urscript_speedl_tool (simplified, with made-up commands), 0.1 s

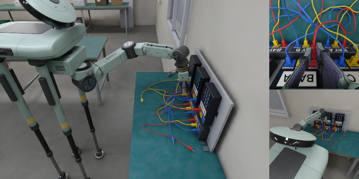R 291 621 831, 21 98 -1, 4 0 100, 11. Base. Camera 777, -1 59 81, 100 2 0

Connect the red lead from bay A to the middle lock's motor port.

speedl(in_tool([-0.043, -0.006, 0.010, -0.01, 0.12, -0.17]), a=5)
rq_move(255)
set_base([0.000, 0.000, 0.00])
